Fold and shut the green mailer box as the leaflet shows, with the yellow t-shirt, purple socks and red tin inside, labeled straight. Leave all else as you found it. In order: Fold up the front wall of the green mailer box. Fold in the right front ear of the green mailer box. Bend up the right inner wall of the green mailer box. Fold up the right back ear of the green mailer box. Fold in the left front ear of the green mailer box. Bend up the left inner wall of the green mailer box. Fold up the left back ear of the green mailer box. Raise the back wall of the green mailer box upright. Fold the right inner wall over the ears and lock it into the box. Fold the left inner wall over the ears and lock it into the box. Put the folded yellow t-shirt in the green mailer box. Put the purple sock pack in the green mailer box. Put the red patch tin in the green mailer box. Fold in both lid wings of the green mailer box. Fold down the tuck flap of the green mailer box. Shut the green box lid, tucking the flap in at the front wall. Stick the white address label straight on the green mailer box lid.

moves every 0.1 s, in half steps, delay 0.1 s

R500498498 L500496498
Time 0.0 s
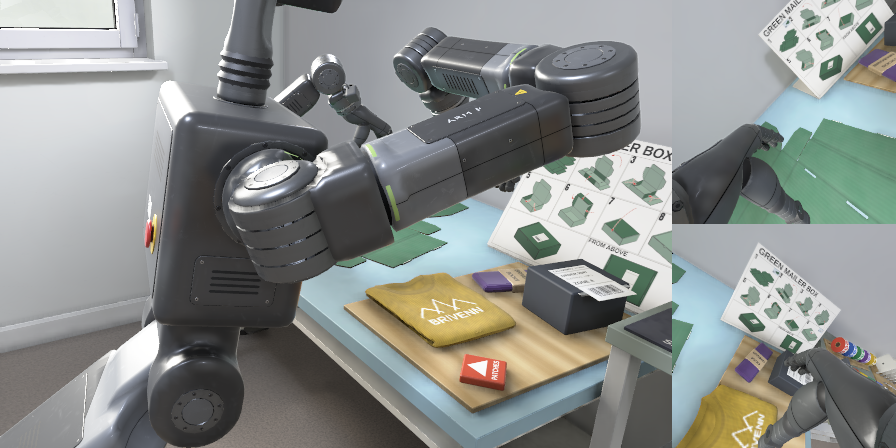C520 R554562491500600500595500532096t515488623i521606624m504606625r487607622l472604602e563515410 L521578580500600500405500467096t515512623i521394624m504394625r487393622l472396602e437578572

R497490496e501504506 L498490498
R495476497e503514508 L497474496e492476499
R495458497502500498500e501510508 L497458496502500498500e488454498
R495446497e495502509 L497446496e486440500
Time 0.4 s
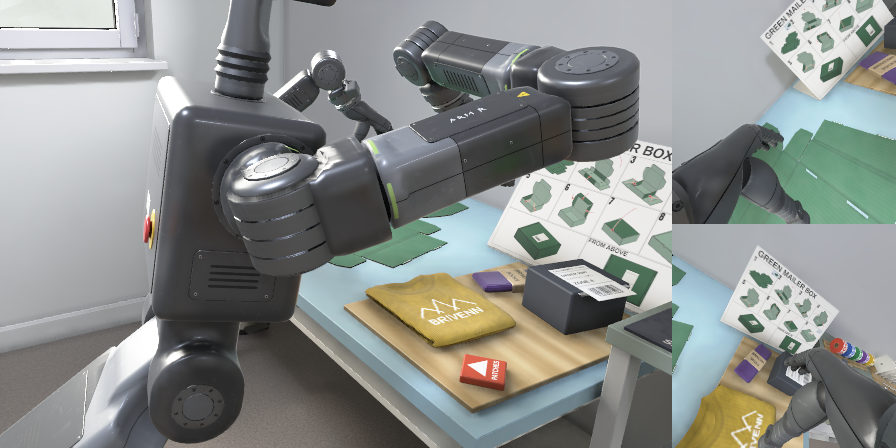C520 R554556491500600500595499532096t515488623i521606624m504606625r487607622l472604602e564517411 L521573580501600500405501467096t515512623i521394624m504394625r487393622l472396602e436572572

R497442496e493498509 L497442496e488434504
R500450498e493496509 L500446498e490438504
R502460498e491492508 L500456500e492448499
R502462498e491492508 L500462498e491452497
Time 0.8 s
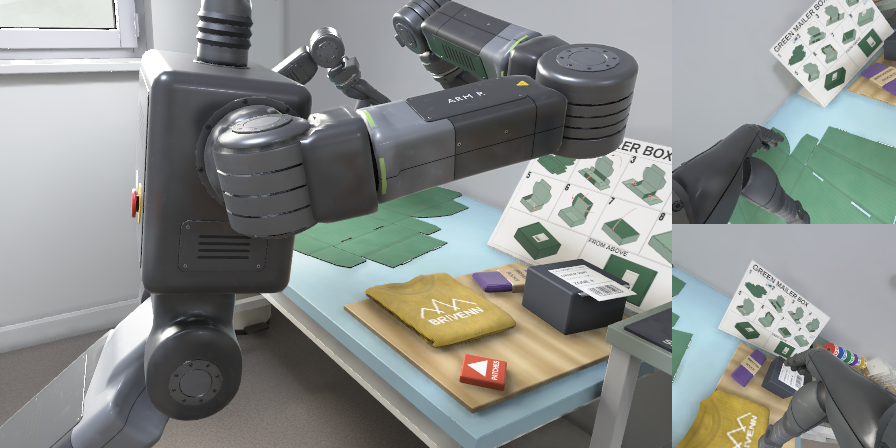C520 R554546491501600500595499532096t515488623i521606624m504606625r487607622l472604602e562515412 L521563580501600500405501468096t515512623i521394624m504394625r487393622l472396602e434559573

R502464498e491500509 L500464498e489450498
R500476498e492510511 L502472498500500500500e489456498
R500488498500500502500e494520513 Le491470497
Re496520511
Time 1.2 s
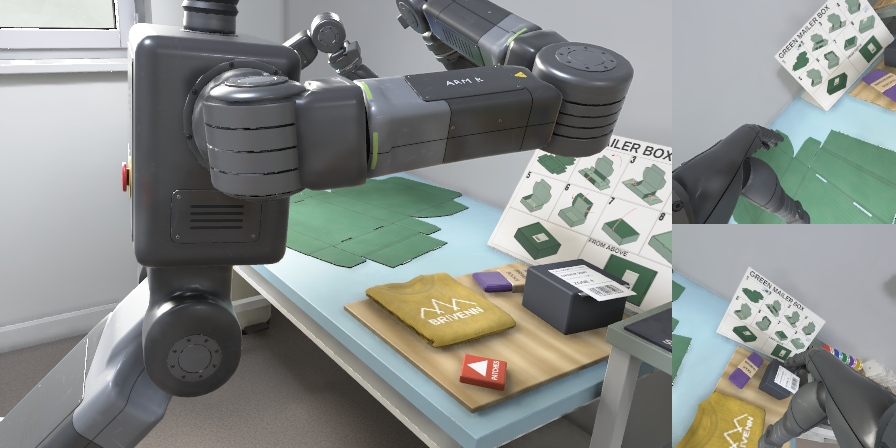C520 R554540491500600501595500532096t515488623i521606624m504606625r487607622l472604602e561517413 L521557580501600500405501468096t515512623i521394624m504394625r487393622l472396602e432550572

R502500498 L500500498500500502500
hold
L500496498500500500500
hold
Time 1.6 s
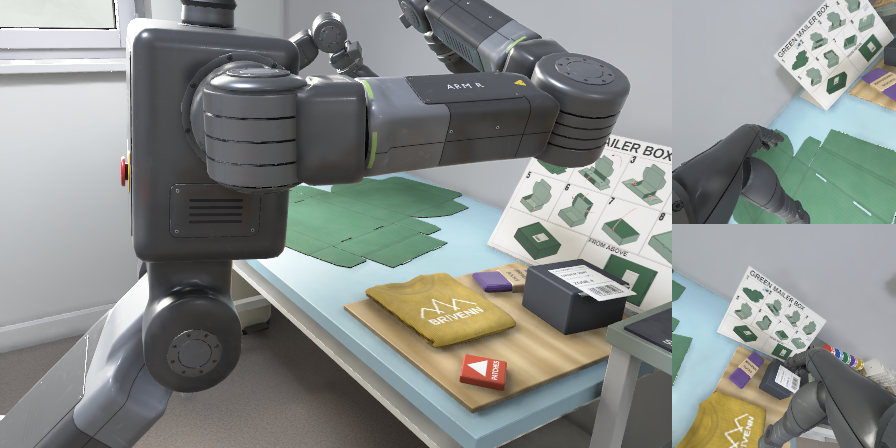C520 R554541491500600500595500532096t515488623i521606624m504606625r487607622l472604602e561519414 L521558580500600500405500468096t515512623i521394624m504394625r487393622l472396602e431550572

B500504503
B501511509
B502520517
B503528525
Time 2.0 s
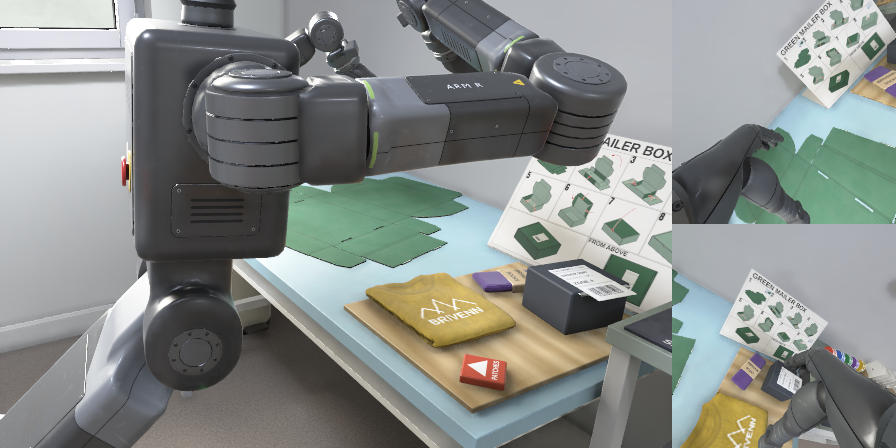C520 R552541497500600501594500534096t515488623i521606624m504606625r487607622l472604602e560518421 L517557585500600500406500465096t515512623i521394624m504394625r487393622l472396602e427550576

B503537531
B504544537
B504549541
B504553545
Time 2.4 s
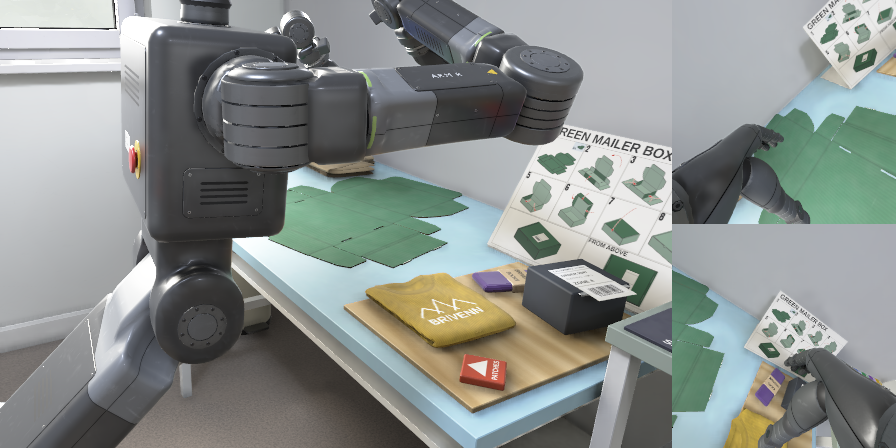C520 R541541524500600500590500544096t515488623i521606624m504606625r487607622l472604602e557518449 L497558608500600500410500456096t515512623i521394624m504394625r487393622l472396602e409550589

B504556548
B504558550
B504560551
L499496496 B504559549
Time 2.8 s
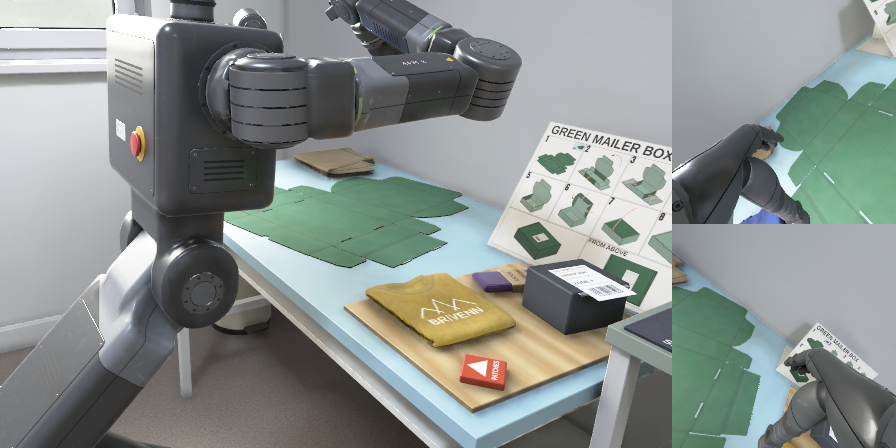C520 R521541560500600500582500557096t515488623i521606624m504606625r487607622l472604602e548518487 L465558636500600500418500443096t515512623i521394624m504394625r487393622l472396602e380550604

B504556547
R501498494500500500500 B504553545
R501498494 B504548541
B504542537
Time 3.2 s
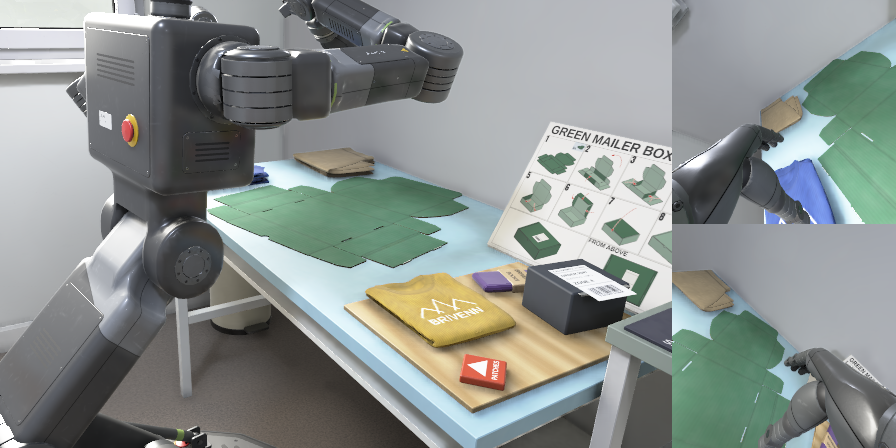C520 R498541589500600500574500567096t515488623i521606624m504606625r487607622l472604602e535518521 L432558657500600499426500432096t515512623i521394624m504394625r487393622l472396602e353550615

B503536531
B502529525
B502521517
B502512510
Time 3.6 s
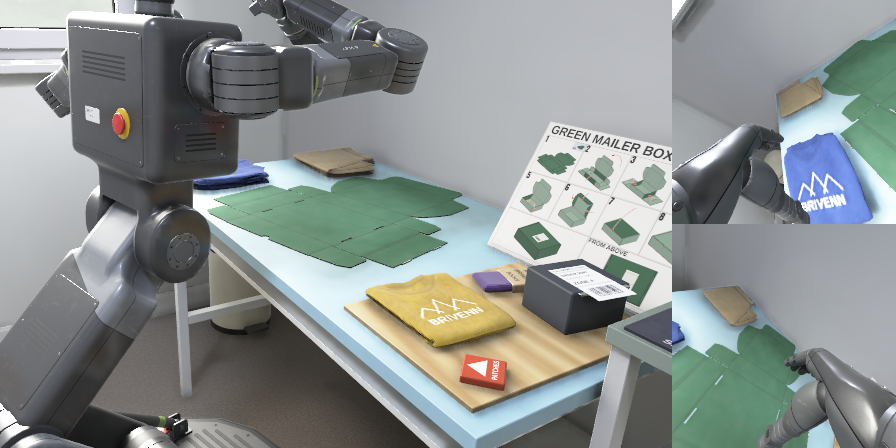C520 R483541604500600500568500573096t515488623i521606624m504606625r487607622l472604602e525519539 L412558667500600500432500427096t515512623i521394624m504394625r487393622l472396602e337549619

hold
hold
hold
hold
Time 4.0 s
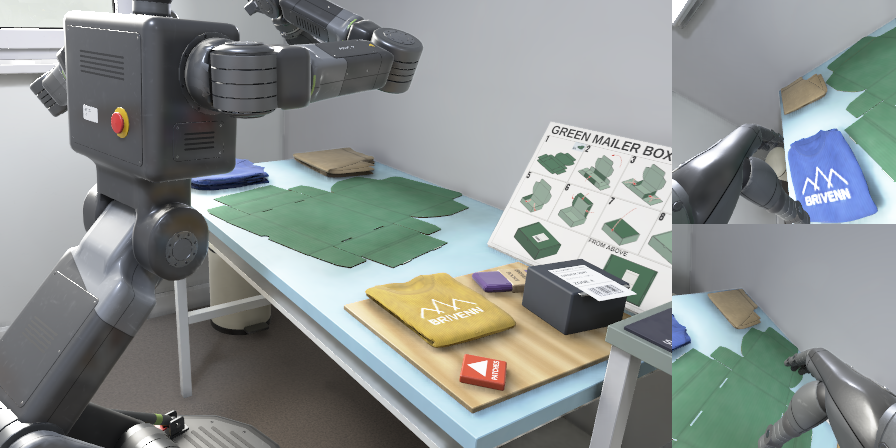C520 R483541605499600500568500573096t515488623i521606624m504606625r487607622l472604602e525519540 L412557667500600500432500427096t515512623i521394624m504394625r487393622l472396602e336549619

hold
hold
hold
hold
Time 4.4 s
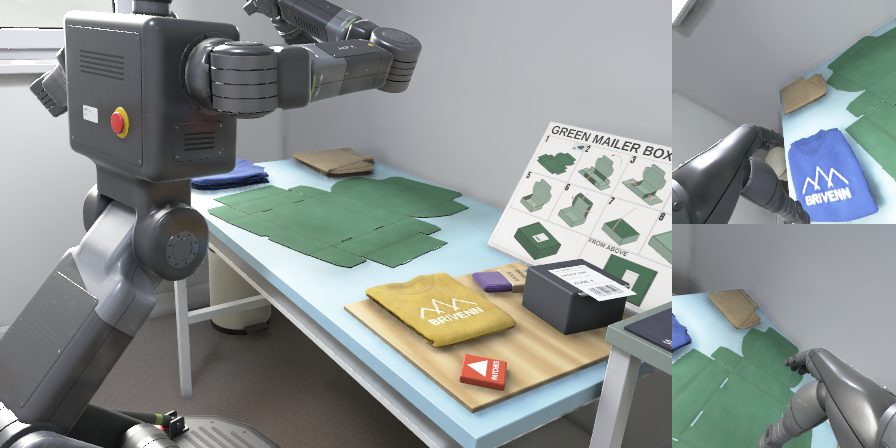C520 R482541606500600500568500573096t515488623i521606624m504606625r487607622l472604602e524518541 L411558668500600500432500427096t515512623i521394624m504394625r487393622l472396602e336550619

R501498496
Li499500500m500504500
L500498498i498500500m500524497r500516501l500505502
Li496500500m501550480r500543492l502529507
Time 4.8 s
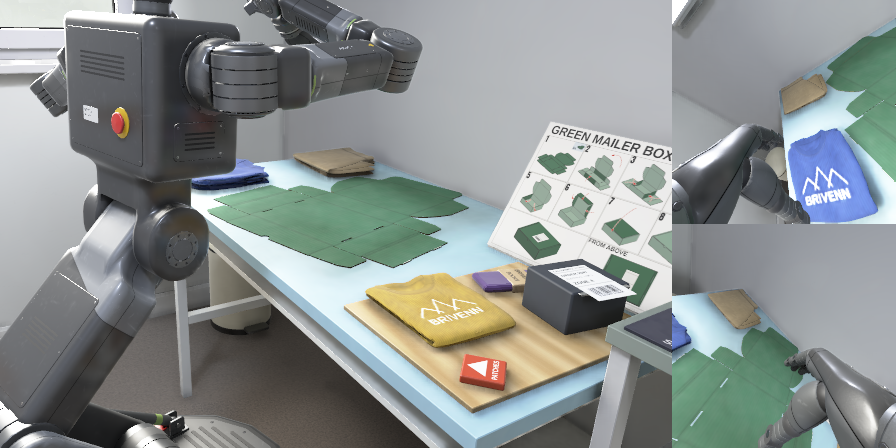C520 R482541605500600500568500573096t515488623i521606624m504606625r487607622l472604602e524518541 L411558668500600500432500427096t515512623i520394624m504402625r487397622l472397603e336550619

Li495500500m502555456r502562465l506558491
Lm502534457r503548448l507558463
Lm501512474l505532455
Lm500503492l501507470
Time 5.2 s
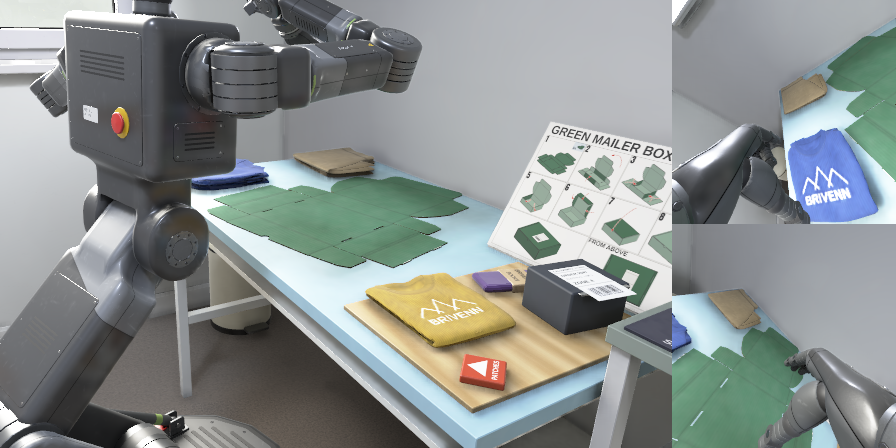C520 R482541605500600500568500573096t515488623i521606624m504606625r487607622l472604602e524518541 L411558668500600500432500427071t515512623i515396624m506455580r490460574l479462573e336550619

Lm500501495r500500495l500500490
Lr500499495l500500495
Ri499500500m500496500 Lr500499496l500500496
Ri497500500m500476497r500484501l500495502 Lr500500498l500499497
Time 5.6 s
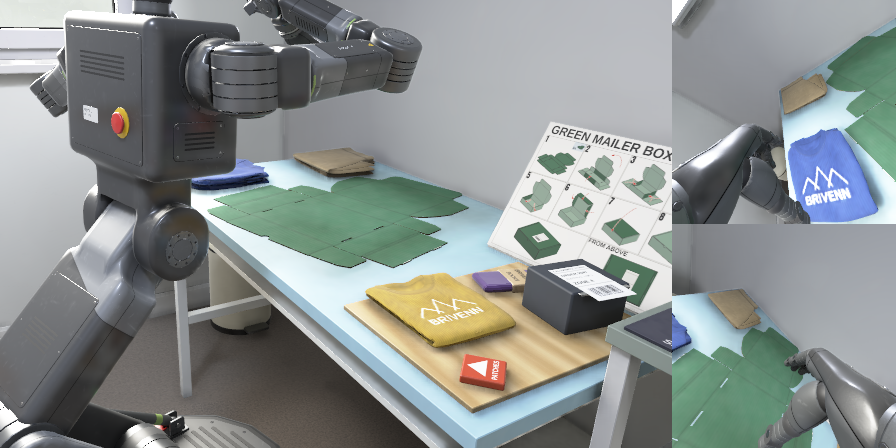C520 R482541605500600500568500573096t515488623i521606624m504606625r487607622l472604602e524518541 L411558668500600500432500427071t515512623i515396624m506456575r490460567l479461562e336550619

Ri496500500m501449480r500456492l502471507
Ri495500500m502445456r502438465l506442491
Rm502466457r503453448l507442463
Rm501488474r502479458l505468455
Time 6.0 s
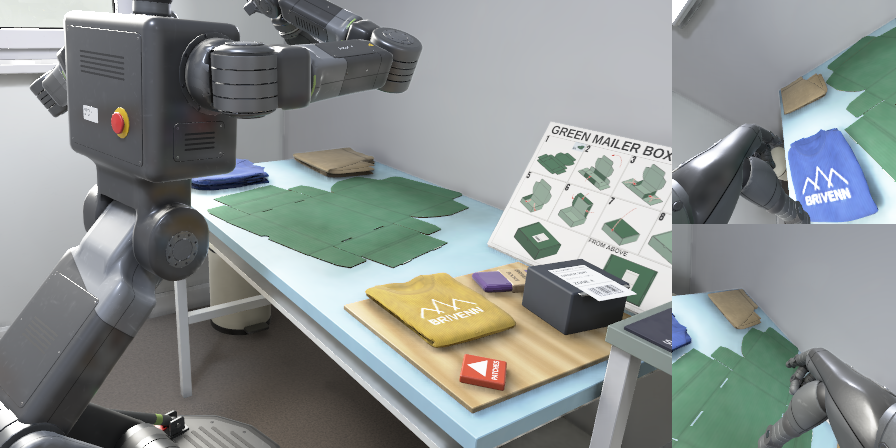C520 R482541605500600500568500573072t515488623i516605624m506546586r489543589l478546594e524518541 L411558668500600500432500427071t515512623i515396624m506456575r490460567l478461560e336550619

Rm501497492l501493470
Rm500499495l500500490
Rr500500498l501500498
Rr500500498l501500498
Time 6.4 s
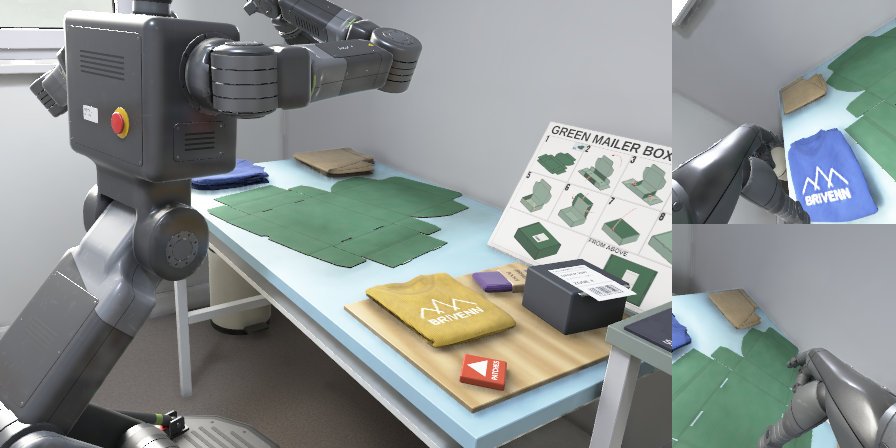C520 R482541605500600500568500573072t515488623i515605624m506544575r490540569l479538564e524518541 L411558668500600500432500427071t515512623i515396624m506456575r490460567l479461560e336550619

Rm500500499r500500498
Rr500500498l500500498
Rl500500498
Rl500500498
Rr500501499
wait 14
R494532475502496500500t500502501i500494502e516494483 L534514472500514500500
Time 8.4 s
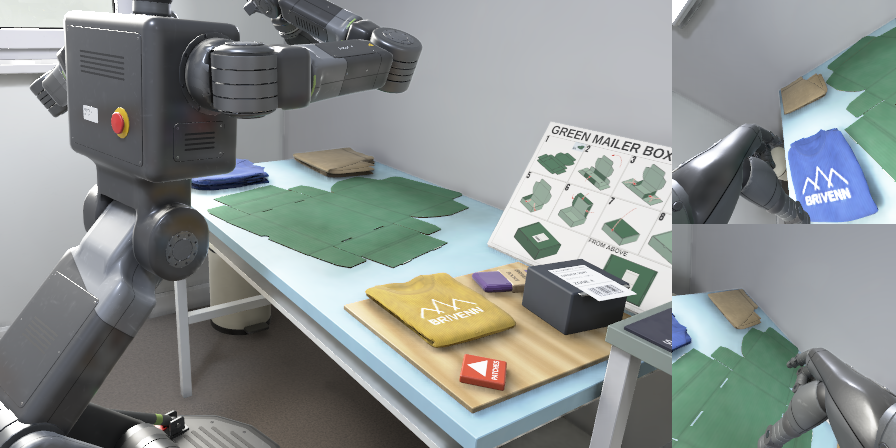C520 R482541605500600500568500573072t515488623i515605624m506544575r490540566l479539560e524518541 L411558668500600500432500427071t515512623i515396624m506456575r490460567l479461560e336550619

R488568451504492497500t500507502i500487502e531484465 L568530445500530500500
R490584439504492497500t500512501i500484498e532480460 L586538430500536500500
R490582439502492500500t500513501i500488496e525478466 L586536430500536500500
R487582441502492500500i500491489e517500477 L583538434500536500500
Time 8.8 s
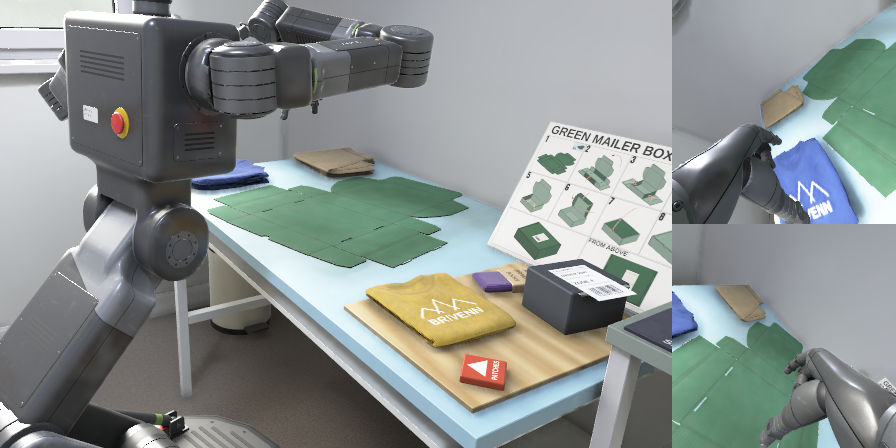C520 R480557595501600502564497577052t515498626i515588623m506544575r490540566l479539560e531515533 L427565655499600500417499444071t515512623i515396624m506456575r490460567l479461560e342554621

R485582444502492498500t500505499i501489485e512526486 L583538436500536500500
R487584443502492498500t500501497i501491487e512544488 L583538434500536500500
R487584441502490498500t500505493i500497493e510550488 L584538432500538498500
R489584441502490498500t500510485i500499498e510554486 L584538432500536498500
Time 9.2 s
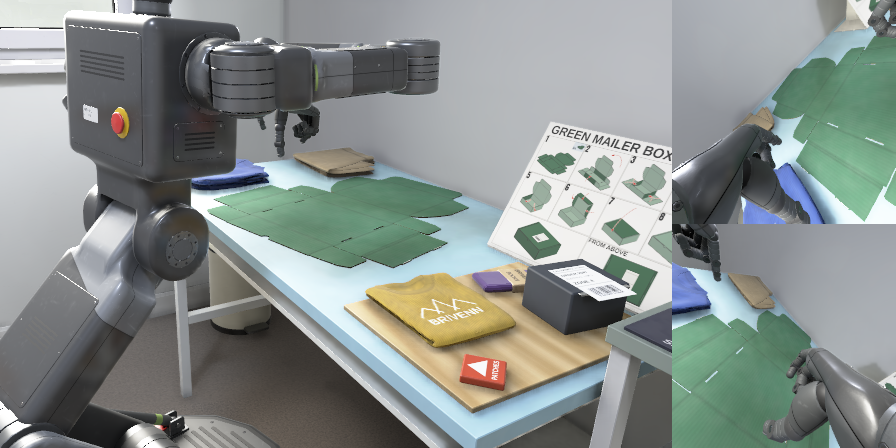C520 R477575583503600504559495581040t515505623i516577608m506544575r490540566l479539560e534523529 L444574642499600500405499469071t515512623i515396624m506456575r490460567l478461560e354562624

R487582441504492499500t501511484e506554487 L584538432500536500500
R487582443504492499500t500509492i500497500e502554488 L583538434500536500500
R487584443502492498500t500506503i501492498m500500498r500500498l500500498e498556490 L583538434500536500500
R485584446502492498500t500501498i500501500m500500499r500499500l500500499e494560491 L581538434500534498500
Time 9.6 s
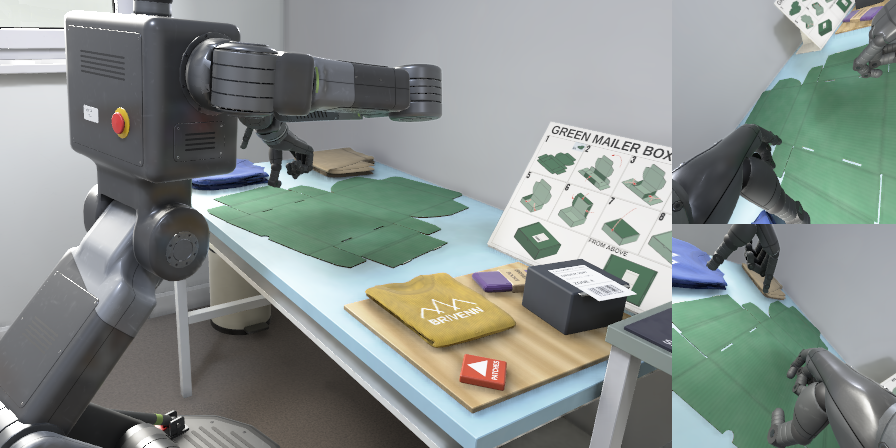C520 R474593571504600506554493584026t516518611i516574607m506544574r490540566l479539560e534534527 L462583628499600500400499495071t515512623i515396624m506456575r490460567l478461560e371570624

R484586452502494498500t500502497i500498499r500500499 L580538432500536498500
R481590458t500499495i499504501m500500501r500500501l500500501 L582538432500536500500
R481586469502498500500 L583538434502536500500
R489554482 L579544437500534500500
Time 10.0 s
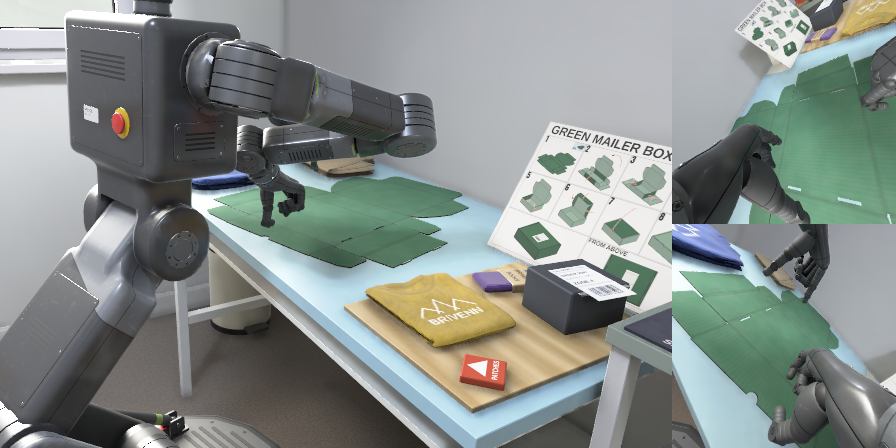C520 R470612563505600508551491586026t516518607i516575607m506544574r490540566l478539559e531549525 L480591614498600500402498522071t515512623i515396624m506456575r490460567l478461560e388575622

R497518492i500501500 L572552442500530498500
L550574458500522498500
L528590475500514498500
R498498500 L509572491
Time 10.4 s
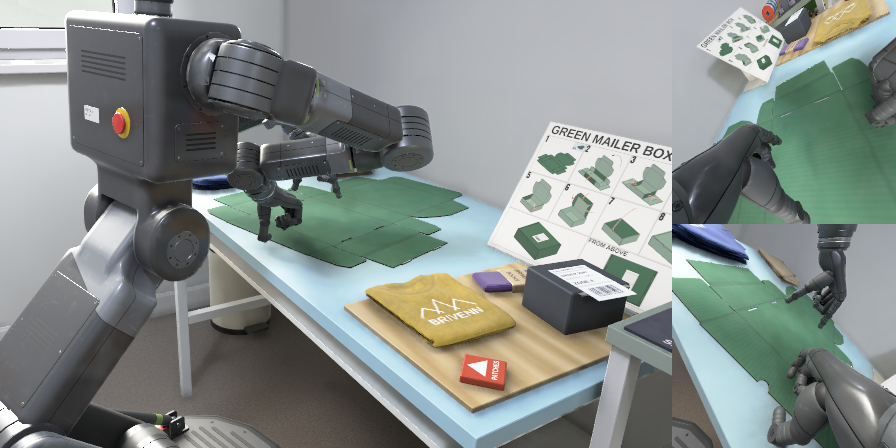C520 R470615562504600508551491586027t516518607i516576607m506544574r490540566l478539560e531551524 L492607605499600500408499538071t515512623i515396624m506456575r490460567l478461560e397580616

L500540498
L498522498
L500518498
R500498498 L500516498
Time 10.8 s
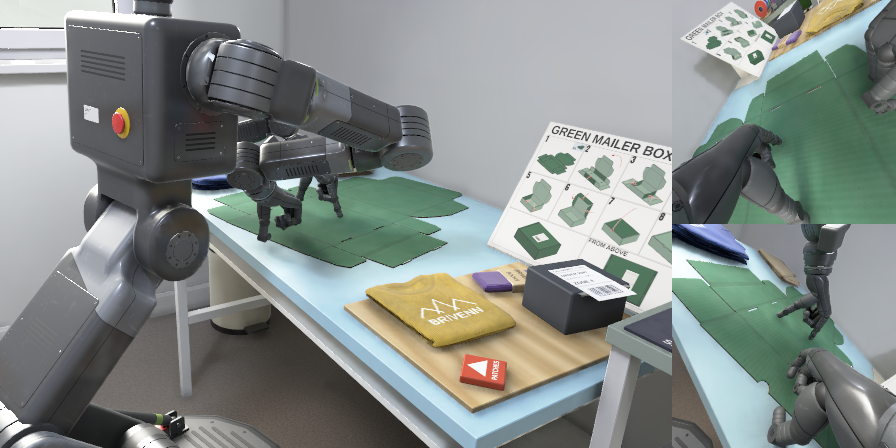C520 R470615562504600508551491586027t516518607i516576607m506544574r490540566l478539560e531551524 L492613605499600500408499539071t515512623i515396624m506456575r490460567l478461560e396582614

L500518498
L498524500i500497499
L496530501
L496532501t500498501i500496499
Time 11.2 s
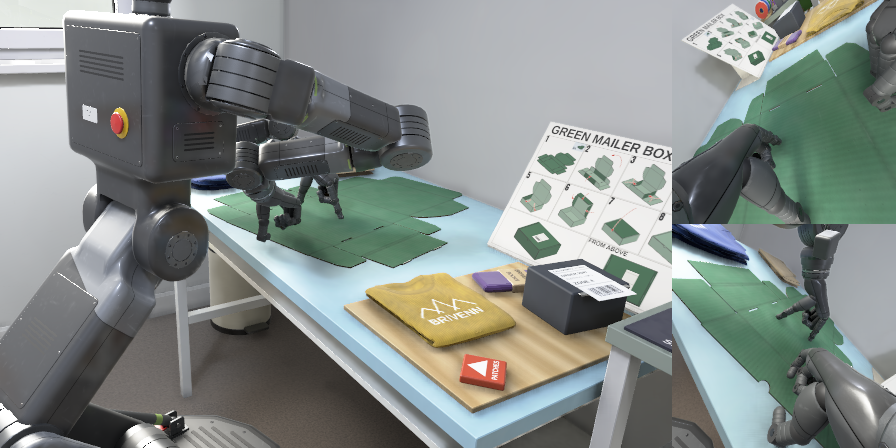C520 R470615562505600508551491586027t516518607i516576607m506544574r490540566l478539560e531551524 L492614605501600500408501539073t515514622i515396624m506456575r490460567l478461560e395582614

Lt500497501
L496532501501500506500
Lt501496501i501495498
hold
Lt501495501i501495498
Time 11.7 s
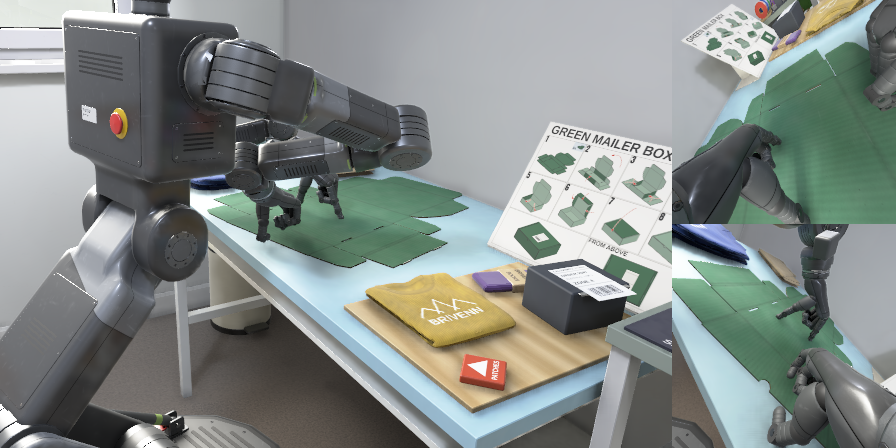C520 R469615562505600508551491586027t516518607i516576607m506544574r490540566l478539560e531551524 L492614605501600501408501539073t515515622i515396624m506456575r490460567l478461560e395582614

R505498503 Lt501495502i501494498
R507498503 Lt501494502
Lt501494502
Lt501494502i501495498
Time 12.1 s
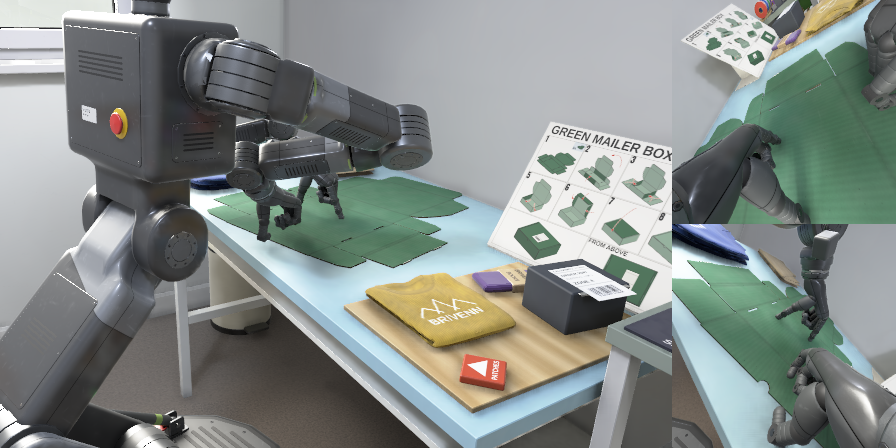C520 R470615562505600508551491586027t516518607i516576607m506544574r490540566l478539560e531551524 L492615605501600501408500539074t515514622i515393623m506456575r490460567l478461560e396582614

Lt501493502
hold
R505502503 Lt501492502
R505510503
R505514503 Li501497499
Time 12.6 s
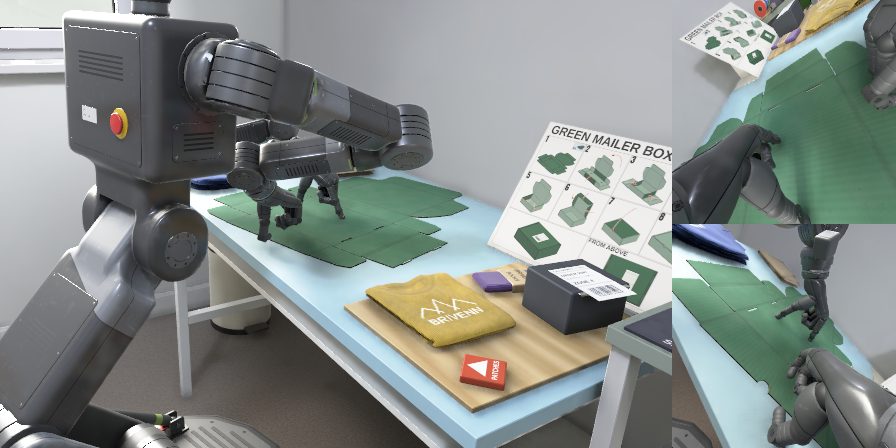C520 R470616562505600508551491586027t516518607i516576607m506544574r490540566l478539560e531551524 L492615605500600501408500539074t515514622i515393623m506456575r490460567l478461560e396582614

R505516503 Lt501491503
R507514507 Li502498500
R512508512 Lt501490503
R517502516 Lt501491502
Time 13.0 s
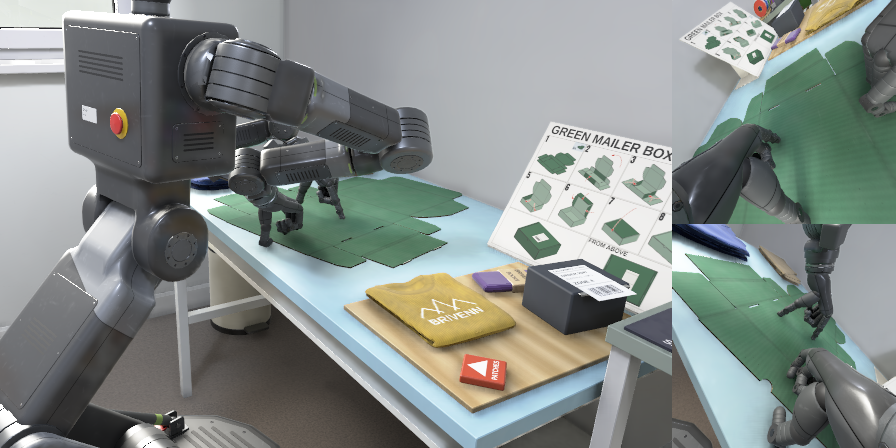C520 R471618563505600508551491586027t516518607i516576607m506544574r490540566l478539560e531552523 L492615605500600501408500539074t515514623i515392623m506456575r490460567l478461560e396582614

R519500519 Li502500500
R517496518 Lt501492502
R514488514 Lt500493502i501501501
R514478514507498495500t499502498 Lt500494501i501502501
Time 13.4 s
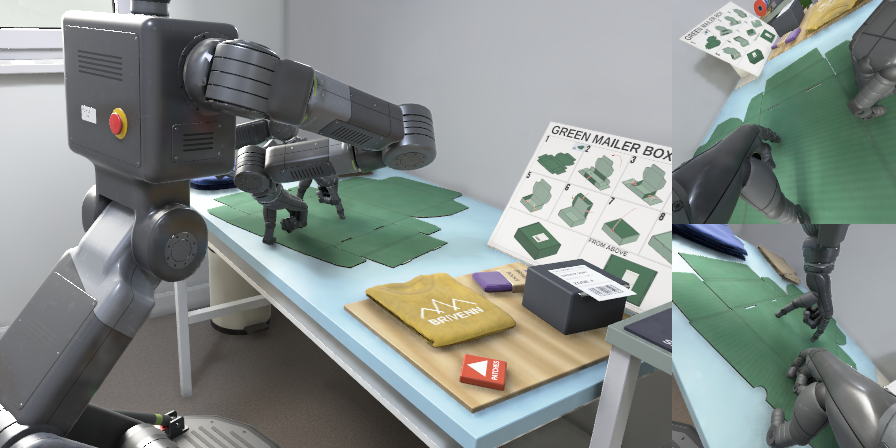C520 R473617565504600507550492586030t517514609i516576607m506544574r490540566l478539560e533550522 L492615605500600501408500538074t515514622i515392623m506456575r490460567l478461560e396582614

R512468514517490491500t499504497e505478505
R511462517522480488500 Li502503501
R509458519523474490500t498505497 Lt502494501i503504502
R511462517519474493500 Li503505502
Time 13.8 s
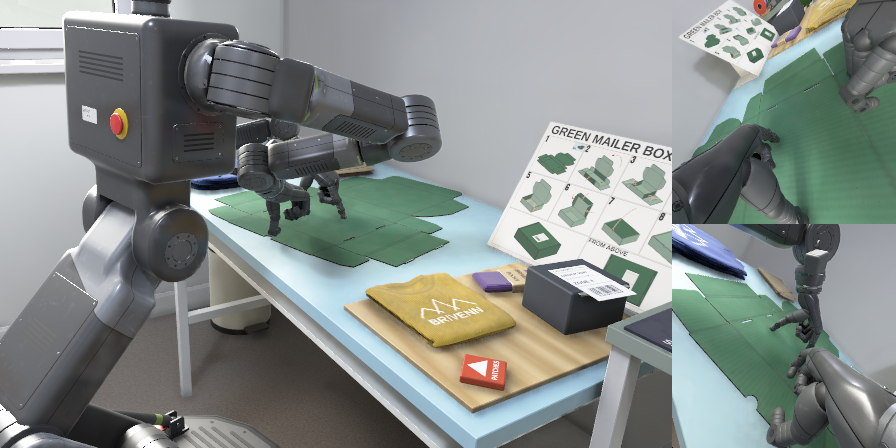C520 R475610568509597522538476589026t516518606i516576607m506544574r490540566l478539560e535544522 L492615605500600502408499538075t514513622i514391622m506456575r490460567l478461560e396582614

R513470518514478496500t500499500 Li503506503
R513476516510482496500e521478468 Lt502494502i503507503
R513478508510482496500e525492451
R515482506508482499500e525496443 L493530497i503508503
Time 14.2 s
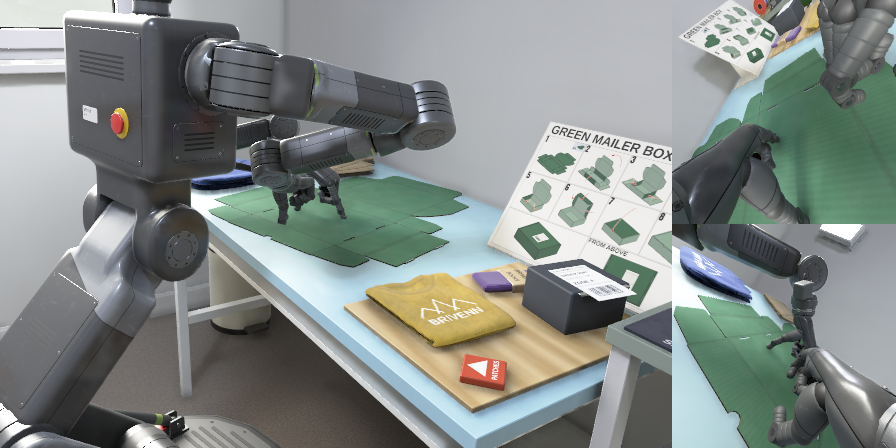C520 R477604572509594532524467591027t516518606i516576607m506544574r490540566l478539560e540539515 L493615605500600501408500538075t514514622i514392623m506456575r490460567l478461560e396582614

R520486513504480499500e524484446 Lt503493502
R521486519500480500500 Li504507503
R521486515500480502500
R523490515500476502500e518474447 Lt503494501i504508503
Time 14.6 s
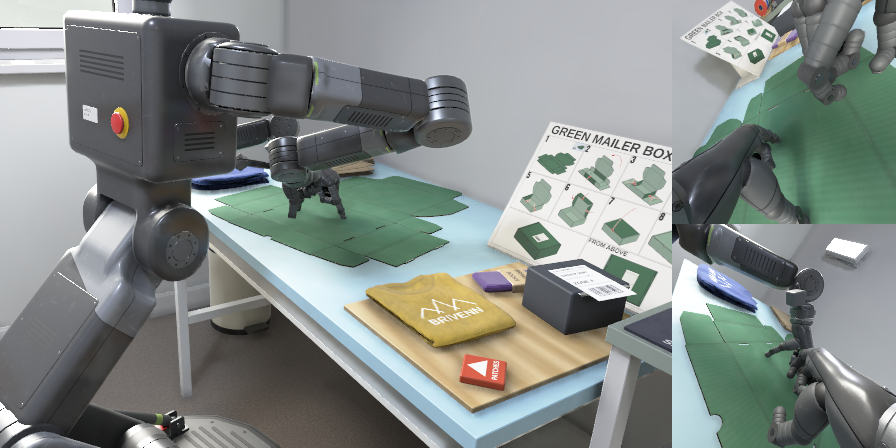C520 R481601574504594534510466593027t516518606i516576607m506544574r490540566l478539560e544534505 L493615605500600502408500538074t515514622i515392623m506456575r490460567l478461560e396582614

R532496521500468500500e517474441
R539502528500464500500 Li503509503
R541510528500462502500 Lt503494502
R540516524500462502500 Lt503493502i503510503
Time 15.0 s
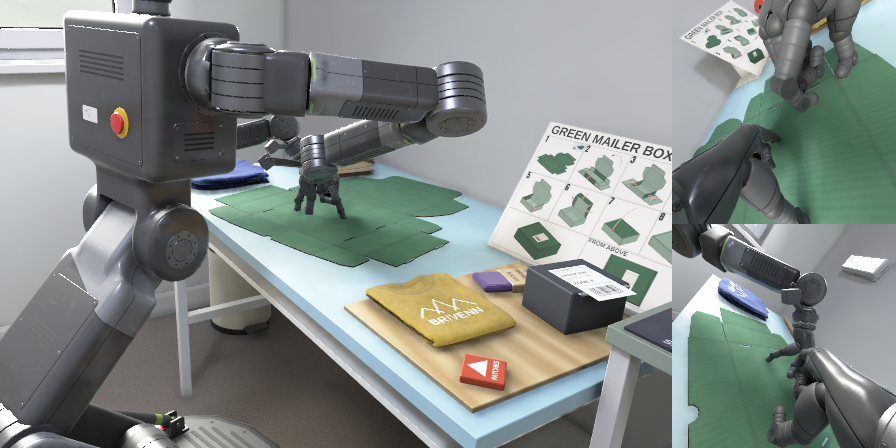C520 R488601579496594534487466593027t516518606i516576607m506544574r490540566l478539560e547528495 L493615605500600501408500538075t515514622i515392623m506456575r490460567l478461560e396582614

R539524518500464500500 Li503510503
R534530513500472500500 Li503510503
R530536507 Li503511503
R523532504498496502500 Lt503493502i503513504
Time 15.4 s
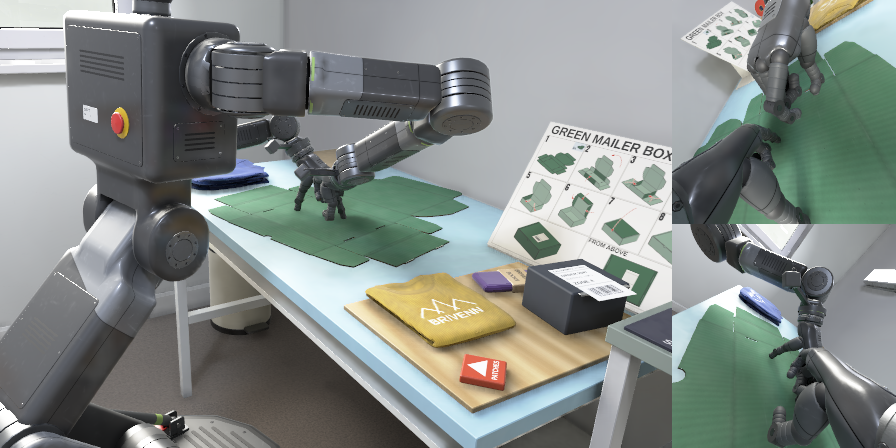C520 R495608582489594533469466589027t516518606i516576607m506544574r490540566l478539560e547529492 L493615605501600501408500538075t515515622i515393623m506456575r490460567l478461560e396582614

Li503514504
R505502503500500500500 Li503516505
hold
hold
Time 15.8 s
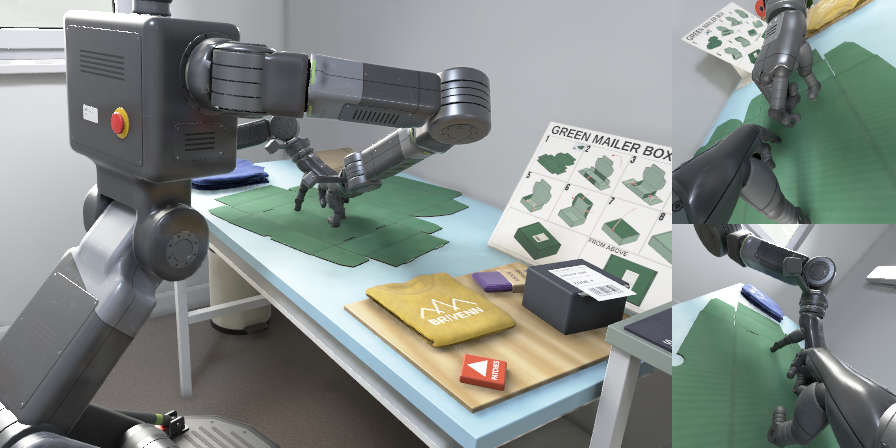C520 R497610582489594532469466589027t516518606i516576607m506544574r490540566l478539560e547531491 L493615605501600501408501538075t515515622i515394623m506456575r490460567l478461560e396582614

Li503515504
R498500500
R496500501
hold
Lt502493502
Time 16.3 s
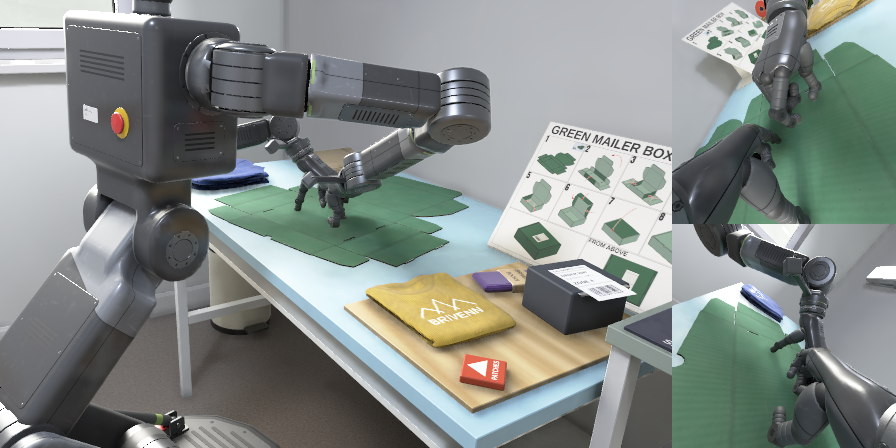C520 R497610582489594532469466589027t516518606i516576607m506544574r490540566l478539560e547531491 L493615605501600501408501538075t515515622i515394623m506456575r490460567l478461560e396582614

R498500502 Lt502493501
hold
hold
Lt503493502
hold
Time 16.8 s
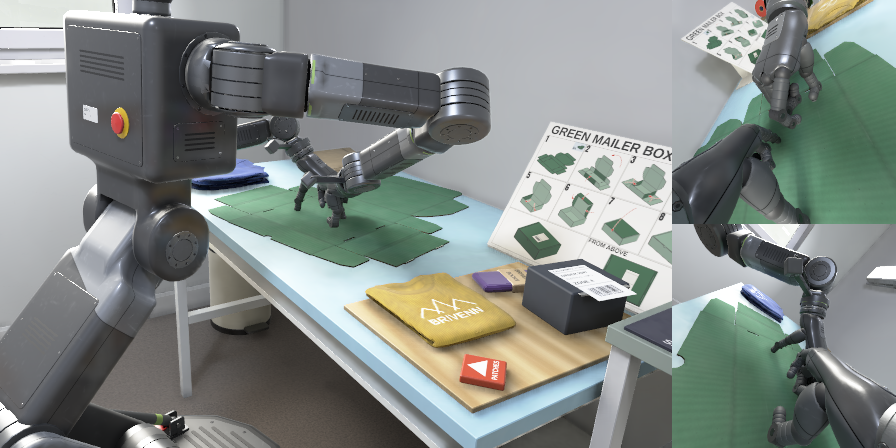C520 R496610582489594532469466589027t516518606i516576607m506544574r490540566l478539560e547531492 L493614605501600501408501538075t515515621i515394624m506456575r490460567l478461560e396582614

hold
Lt502493502
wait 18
Lt502493501
hold
Li502515504
hold
hold
hold
hold
Li503515504
hold
hold
hold
hold
hold
hold
hold
hold
hold
Lt502493502
hold
hold
Lt502492502
hold
hold
hold
hold
hold
hold
Lt502493502
hold
hold
hold
Lt503493501
hold
hold
hold
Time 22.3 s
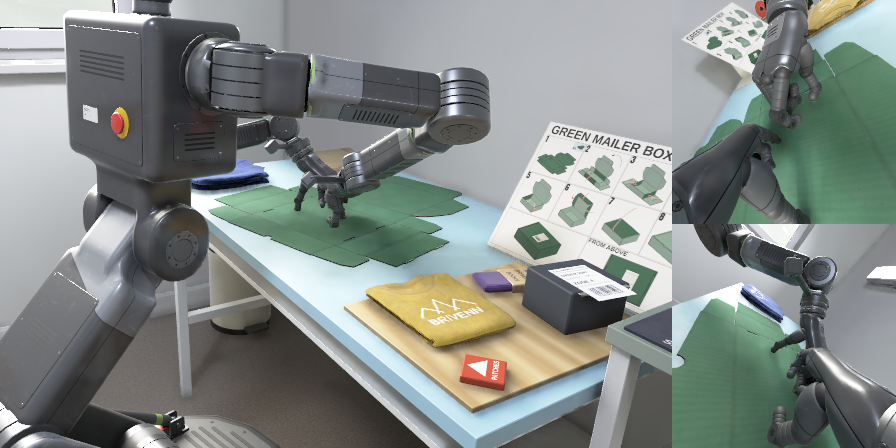C520 R496610582489594532469466589027t516518606i516576607m506544574r490540566l478539560e547531492 L493614605501600501408501538075t515515621i515394623m506456575r490460567l478461560e396582614

hold
Lt503493502
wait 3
Lt503492502
hold
hold
R481460495500516500500 L489534498
R460422488500532500500e503444516 L491536497
R451416484498538500500e499442531 Lt503492502
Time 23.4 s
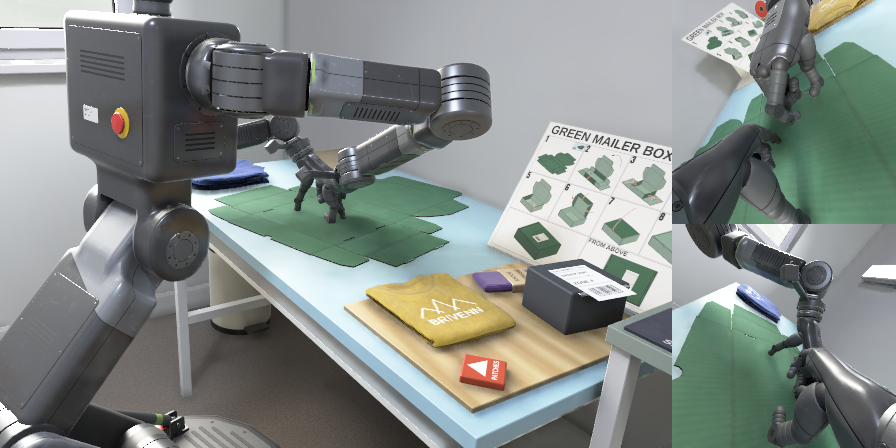C520 R492601581492594534479465591027t516518606i516576607m506544574r490540566l478539560e547525493 L493614605501600501408501539075t515515621i516394623m506456575r490460567l478461560e396582614

R456442481494536501500
R464474477490536502500
R468500475488536502500
R469518473486536502500
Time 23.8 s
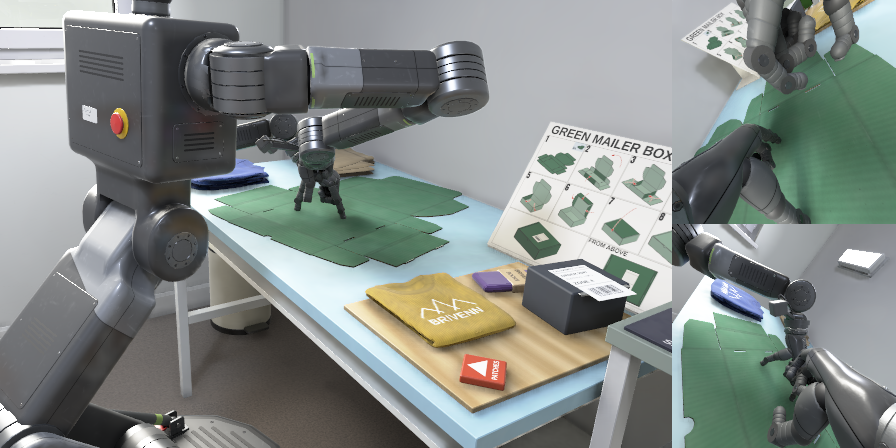C520 R484595576499596529505471596027t516518606i516576607m506544574r490540566l478539560e546523502 L493614605501600501408501539075t515515621i516394623m506456575r490460567l478461560e396582614

R469524473484536503500e480538566
R471526472484534503500e474540567 Lt503492502
R472526474484534503500e470546566
R471528472484536503500e465556562
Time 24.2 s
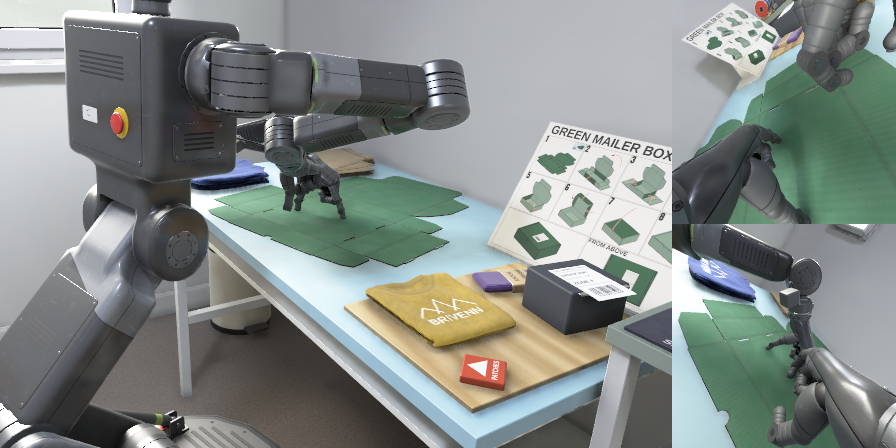C520 R478599570503598519527481594027t516518606i516576607m506544574r490540566l478539560e542530512 L493614605501600501408501539075t515515621i515394623m506456575r490460567l478461560e396582614

R471534472486534502500e460562555
R476560476488526502500e461572537 Lt503493502
R481580481490518502500e465574522
R490566487494510501500e477552510
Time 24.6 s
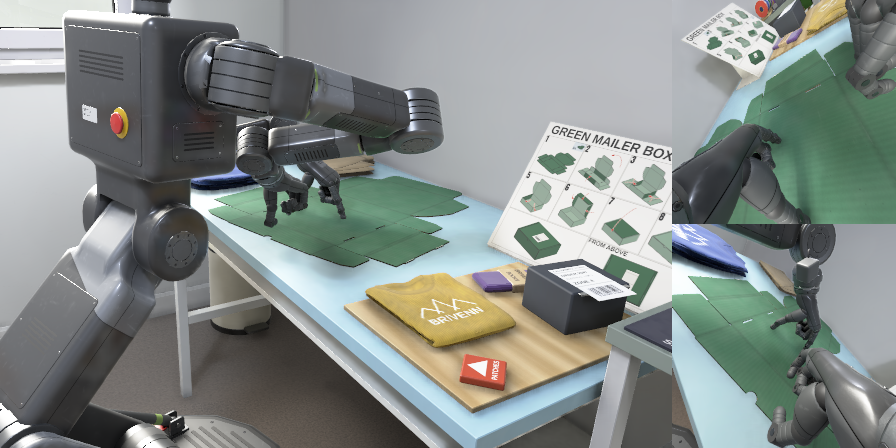C520 R472612563504600508548491587027t516518606i516576607m506544574r490540566l478539560e533547523 L493614605501600501408501539075t515515621i515394624m506456575r490460567l478461560e396582614

R497536496
R502518502
R503514504 Lt503493501
R507508507
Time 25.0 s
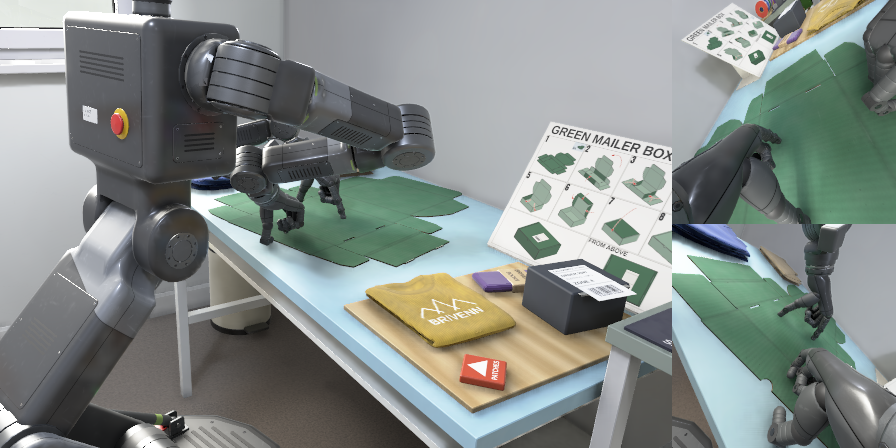C520 R471618563504600507550491586027t516518606i516576607m506544574r490540566l478539560e532551523 L493614605501600501408501539075t515515621i515394624m506456575r490460567l478461560e396582614

R512504512
R514502514 Li502515504
R514502514 Li502515504
R515500516t500499500
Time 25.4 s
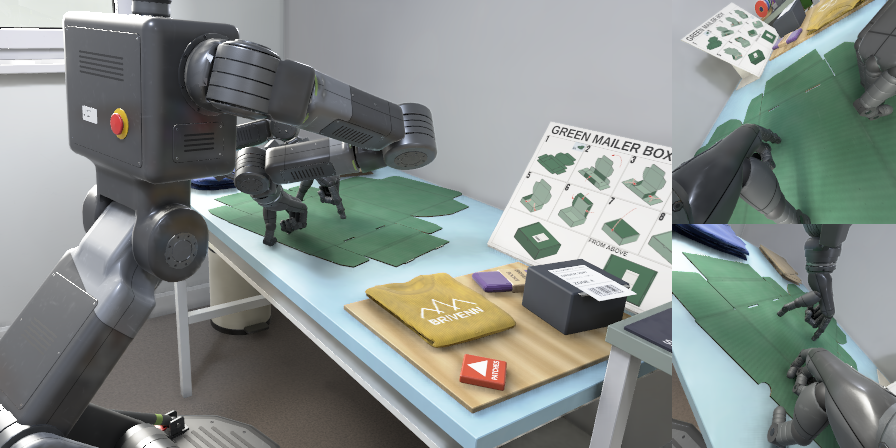C520 R473618565504600507550492586027t516518606i516576607m506544574r490540566l478539560e533550522 L493614605501600501408501539075t515515621i515394623m506456575r490460567l478461560e396582614

R515500516
R514502512 Lt504493502
Rt500502499e500494502 L491536497
Rt499503499
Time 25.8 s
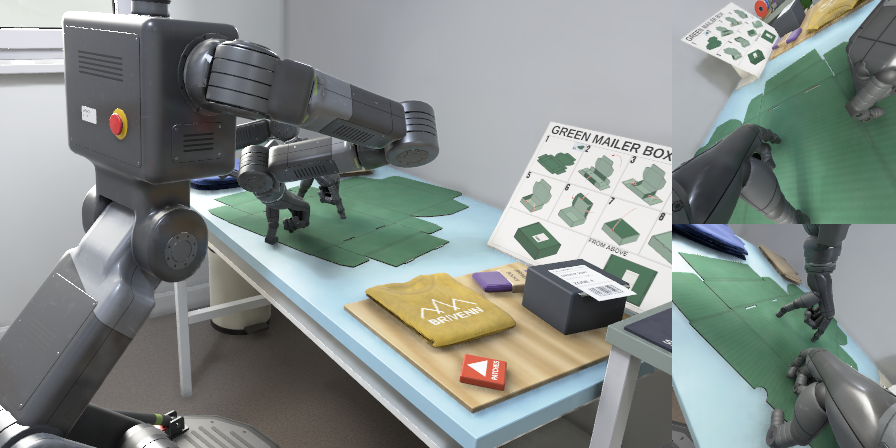C520 R474618566504600507549492587030t517515607i516576607m506544574r490540566l478539560e533548522 L493614605501600501408501539075t515515621i515394623m506456575r490460567l478461560e396582614

Rt499504499 Lt504492502
Rt498504499
Rt498505499
hold
Rt498506498
hold
Rt497507498 Li503515504
hold
Rt497507498
hold
Rt497507497
hold
R512502512
